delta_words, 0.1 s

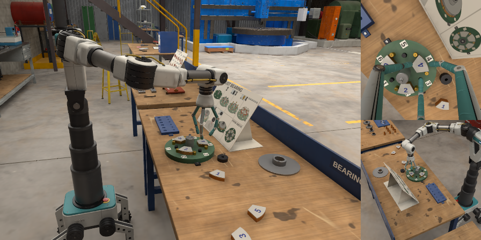R 118 530 1155, 0 100 0, 69 0 -72, 54, tips 0 -34 199, 29 17 200, -29 17 200. Base. Camera 1434, 1 37 93, 100 -1 0

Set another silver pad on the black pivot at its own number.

R up 10 tipaway 0 open 1t500499500i500501500m500500500 B500500500
